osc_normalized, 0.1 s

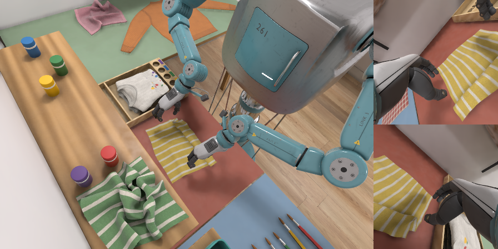R 380 -138 84, 1 0 -100, 99 -16 1, 50, tips 15 15 124, 22 79 125, 4 80 125. L 390 85 83, 0 0 -100, -99 17 0, 50, tips 15 -15 124, 21 -79 125, 4 -80 125. Base. Camera 701 261 866, -39 -35 -85, -79 61 11

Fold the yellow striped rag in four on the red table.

[0.019, 0.000, -0.034, 0.000, 0.000, 0.000, -0.06, 0.000, 0.000, 0.000, 0.000, 0.000, 0.000, 0.000, 0.000, 0.000, 0.005, -0.005, -0.036, 0.000, 0.000, 0.000, -0.05, 0.000, 0.000, 0.000, 0.000, 0.000, 0.000, 0.000, 0.000, 0.000, 0.000, 0.000, 0.000]
